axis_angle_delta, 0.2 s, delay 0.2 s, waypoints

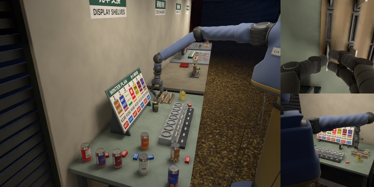R 529 -864 57, 1 -1 -100, -76 65 -1, 0, tips 0 -10 173, 15 10 176, -15 10 176. Base. Camera 1285 725 797, -32 -87 -38, -94 35 -1

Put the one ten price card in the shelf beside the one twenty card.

position: 0.0 0.0 2.0; thumb: 0.0 1.8 -0.9; index: 0.0 -1.6 -0.7; middle: 0.0 -1.5 -0.6
base: 0.0 0.0 -0.1
